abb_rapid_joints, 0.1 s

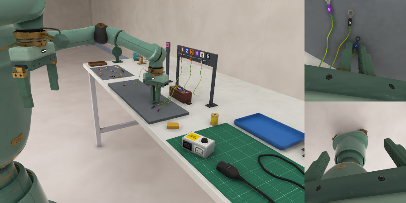R joints 129 41 -83 125 -103 120 -135, 386 -142 215, 0 0 -100, 0 -100 0, 110. L joints 116 39 -118 69 132 -88 113, 632 328 21, 0 1 -100, -88 48 1, 14. Torso joints 200. Base. Camera 719 -647 416, -10 92 -38, 99 10 0
T_ROB_R: MoveAbsJ [129.3,40.9,-83.5,124.6,-103.2,120.5,-134.7], vmax, fine, tool0;
T_ROB_R: g_MoveTo 110.0;
T_ROB_L: MoveAbsJ [116.2,39.3,-118.2,68.9,131.7,-88.3,112.6], vmax, fine, tool0;
T_ROB_L: g_MoveTo 13.5;
Set_torso [199.9];
Set_base [0.0,0.0,0.0];

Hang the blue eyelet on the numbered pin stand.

T_ROB_L: MoveAbsJ [115.2,39.2,-118.1,68.7,130.9,-87.2,112.2], vmax, fine, tool0;
